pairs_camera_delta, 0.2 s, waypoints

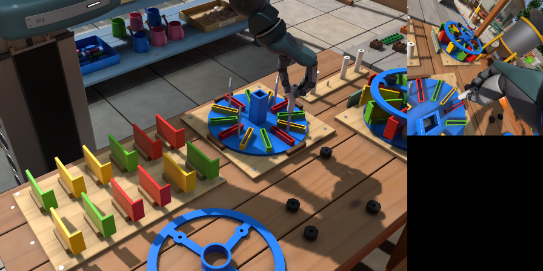R 203 -105 970, 1 77 64, 96 17 -23, 6, tips 15 34 124, 22 57 126, 4 55 125. Base. Camera 680, 0 -77 -64

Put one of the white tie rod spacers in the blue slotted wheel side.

position x=+0 y=+23 z=+20 rotation rx=-0.2 ry=+0.1 rz=+0.1 grip=-6 thumb thumb_x=+1 thumb_y=+10 thumb_z=-3 index index_x=-1 index_y=-9 index_z=-3 middle middle_x=+0 middle_y=-2 middle_z=-1
